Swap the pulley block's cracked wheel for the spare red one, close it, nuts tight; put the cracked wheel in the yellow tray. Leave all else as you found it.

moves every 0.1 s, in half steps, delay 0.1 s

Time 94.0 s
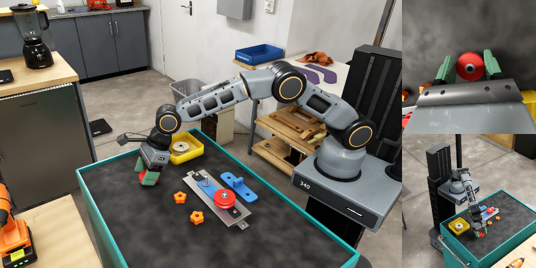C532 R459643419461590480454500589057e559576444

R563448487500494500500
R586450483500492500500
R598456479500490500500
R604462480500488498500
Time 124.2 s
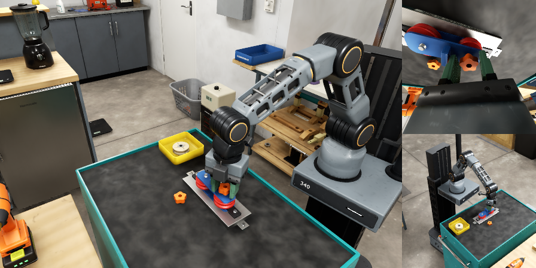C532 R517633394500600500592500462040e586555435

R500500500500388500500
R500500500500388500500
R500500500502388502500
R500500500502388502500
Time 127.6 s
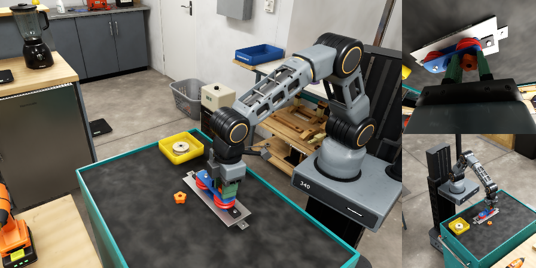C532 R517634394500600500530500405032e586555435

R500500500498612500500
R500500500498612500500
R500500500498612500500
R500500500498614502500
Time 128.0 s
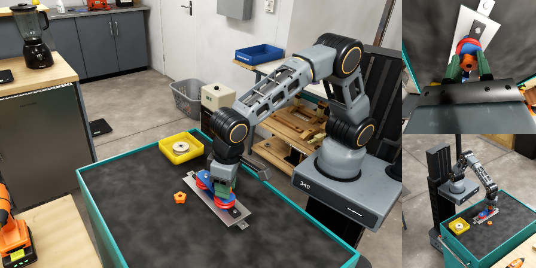C532 R517634394500600501450501413032e586555435

R500500500498614502500
R500500500498612502500
R500500500498612502500
R500500500498612502500
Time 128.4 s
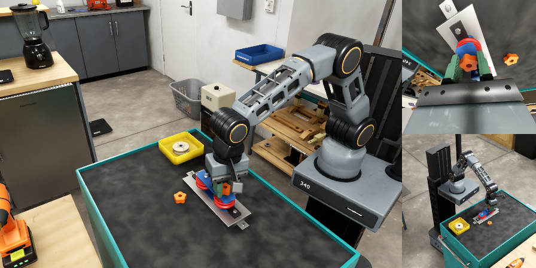C532 R517634394500600501402501479032e586555435

R500500500498612502500
R500500500498608502510
R500500500500590502508
R500500500500566500500
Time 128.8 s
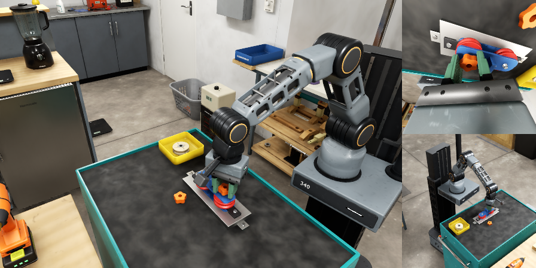C532 R517634394500600500417500556032e586555435

R500500500500534500500
R500500500500512502500
hold
R500498500
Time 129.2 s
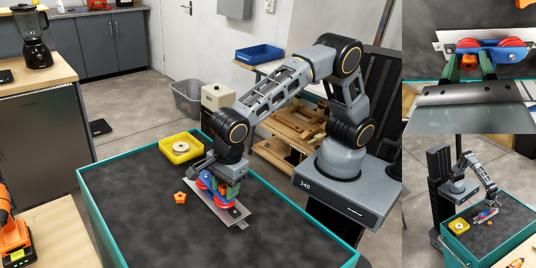C532 R517634394500600500432500573040e586555435

hold
hold
hold
R500500500500476500500
R500500500500450500500
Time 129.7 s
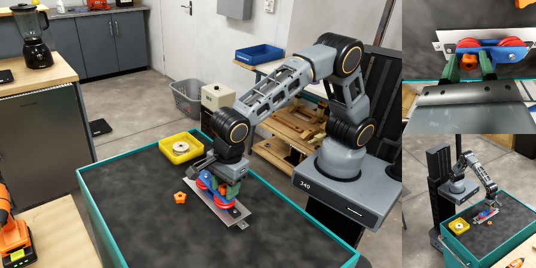C532 R517634394500600500430500571040e586555435

R500500500500422500500
R500500500500400500500
R500500502502390500500
R500500502502388500500
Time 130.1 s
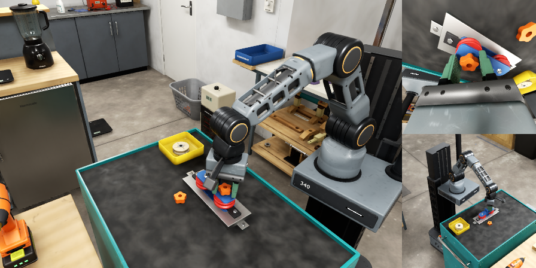C532 R517634394500600500401500517040e586555435

R500500500500388500500
R500500500500388500500
R500500500500388500500
R500500500500388500500
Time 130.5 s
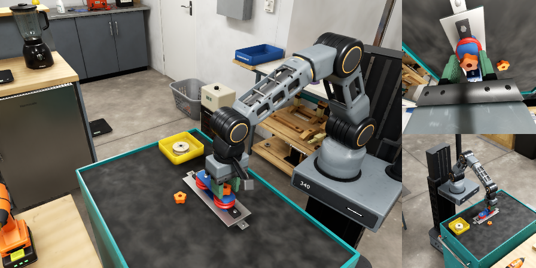C532 R517634394500600500421500439040e586555435

R498500500500388500500
R498500500502388500500
R500500500502388500500
R502500500500386500500
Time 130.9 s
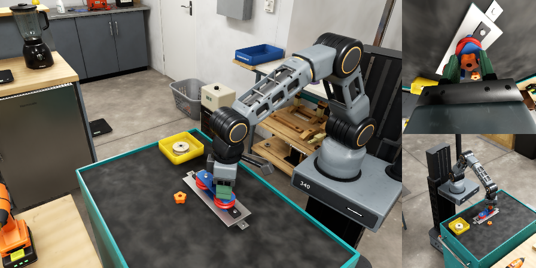C532 R517634394500600500492500400040e586555435

R500500500500386500500
R500500500500388500500
R500500500500388500500
R500500500500388500500
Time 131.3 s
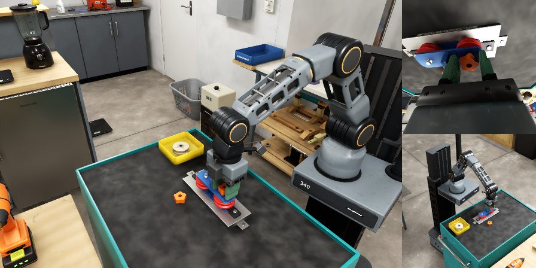C532 R517634394500600500569500427040e586555435

R500500500502388502500
R500500500502388502500
R500500500500388500500
R500500500500388500500
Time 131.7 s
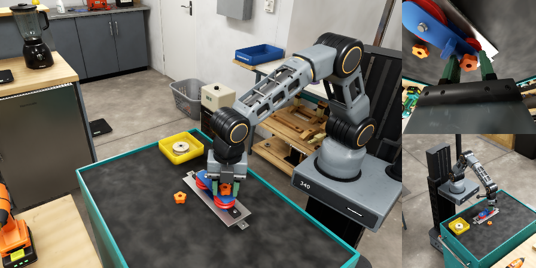C532 R517634394500600500600500502040e586555435

R500500500500388500500
R500500500502388500500
R500500500502388500500
R500500500500388500500
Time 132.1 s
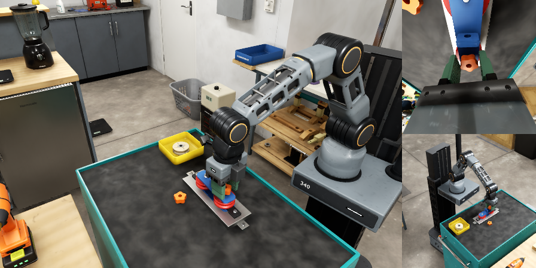C532 R517634394500600500566500575040e586555435

R500498500500388500500
R500500500500392500460
R500500500500410500500
R500500500500436500500
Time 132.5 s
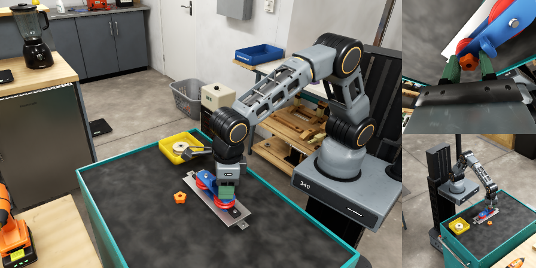C532 R517634394500600500492500600040e586555435

R500500500500466500500
R500500500500488500500
hold
hold
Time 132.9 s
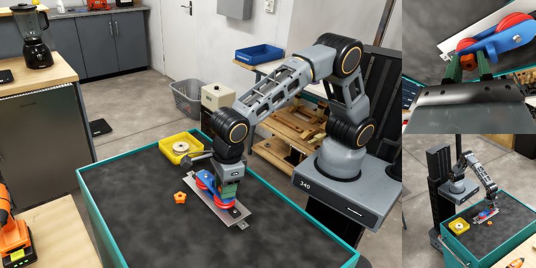C532 R517634394500600500470500595032e586555435

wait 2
R500500500500524500500
R500500500500550500500
R500500500500578500500
R500500500500600500500
